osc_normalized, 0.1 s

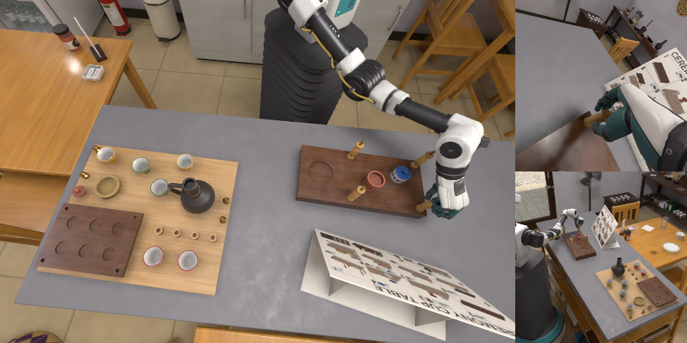R 728 -144 112, 0 0 -100, 99 -17 0, 23, tips 14 27 124, 24 63 125, 5 67 126, -10 43 56, -22 42 51. Base. Camera 591 -714 791, -32 24 -91, 56 83 3

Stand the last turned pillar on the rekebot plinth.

[0.000, 0.000, 0.000, 0.000, 0.000, 0.000, 0.29, 0.006, 0.006, 0.000, 0.000, 0.000, 0.000, 0.000, -0.009, 0.000, 0.000, 0.000, 0.000, -0.007, 0.005, -0.011, 0.000, 0.000, 0.000]
